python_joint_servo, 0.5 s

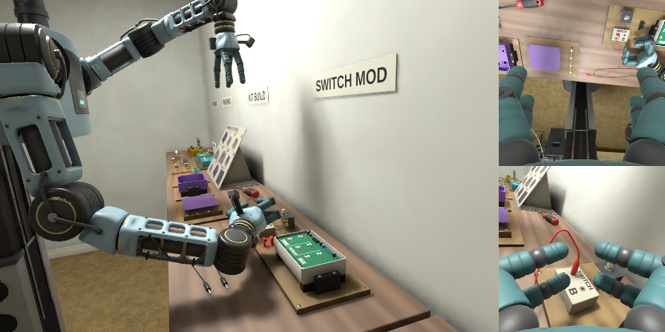R joints 1 7 15 70 104 -72 -35, 505 -183 97, 58 81 4, 77 -57 29, 22, tips 19 -19 109, 19 19 109, -19 20 109, -19 -20 109. L joints 119 2 -102 55 -60 98 -38, 518 -5 437, 0 0 -100, 0 -100 0, 112, tips 19 66 131, 19 -66 131, -19 -66 131, -19 66 131. Torso joints 826. Base. Camera 235 -852 361, 35 91 -21, 92 -37 -7
right.servo_j([0.022, 0.120, 0.255, 1.230, 1.820, -1.263, -0.609])
right.gripper.move(0.022)
right.move_thumb(0.019, -0.019, 0.109)
right.move_index(0.019, 0.019, 0.109)
right.move_middle(-0.019, 0.020, 0.109)
right.move_ring(-0.019, -0.020, 0.109)
left.servo_j([2.080, 0.032, -1.786, 0.959, -1.045, 1.711, -0.661])
left.gripper.move(0.112)
left.move_thumb(0.019, 0.066, 0.131)
left.move_index(0.019, -0.066, 0.131)
left.move_middle(-0.019, -0.066, 0.131)
left.move_ring(-0.019, 0.066, 0.131)
torso.move(0.826)
base.move(0.000, 0.000, 0.000)

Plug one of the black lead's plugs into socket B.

right.servo_j([-0.019, 0.140, 0.277, 1.295, 1.836, -1.282, -0.570])
right.move_ring(-0.019, -0.021, 0.109)
left.servo_j([2.080, 0.031, -1.787, 0.958, -1.045, 1.711, -0.662])
